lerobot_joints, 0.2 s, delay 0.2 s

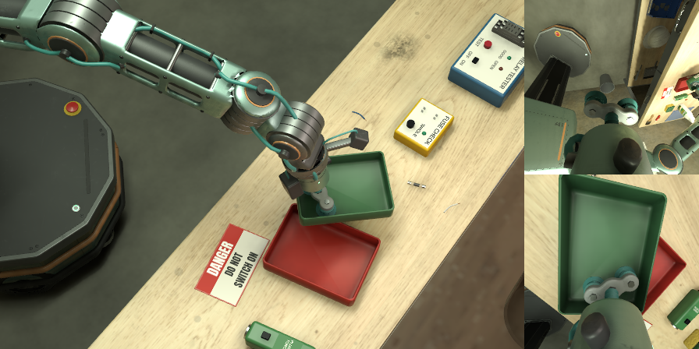R joints 113 27 -8 45 3 -51 129, 696 -580 966, 22 -11 -97, 33 -93 18, 0. L joints 143 13 61 94 37 -57 43, 470 -18 1196, -11 -37 -92, 49 -83 27, 40. Torso joints 662. Camera 529 -1222 2211, 5 49 -87, 99 -13 -1
{"right_j1.pos": 113.4, "right_j2.pos": 26.9, "right_j3.pos": -8.5, "right_j4.pos": 44.9, "right_j5.pos": 2.6, "right_j6.pos": -51.4, "right_j7.pos": 128.7, "right_grip.pos": 0, "left_j1.pos": 142.9, "left_j2.pos": 12.8, "left_j3.pos": 61.2, "left_j4.pos": 93.6, "left_j5.pos": 36.7, "left_j6.pos": -57.3, "left_j7.pos": 42.8, "left_grip.pos": 100, "t1.pos": 661.6}

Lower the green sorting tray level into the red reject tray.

{"right_j1.pos": 113.2, "right_j2.pos": 28.3, "right_j3.pos": -8.2, "right_j4.pos": 44.3, "right_j5.pos": 10.6, "right_j6.pos": -51.3, "right_j7.pos": 137.0, "right_grip.pos": 0, "left_j1.pos": 142.9, "left_j2.pos": 12.8, "left_j3.pos": 61.2, "left_j4.pos": 93.6, "left_j5.pos": 36.7, "left_j6.pos": -57.3, "left_j7.pos": 42.8, "left_grip.pos": 100, "t1.pos": 661.6}
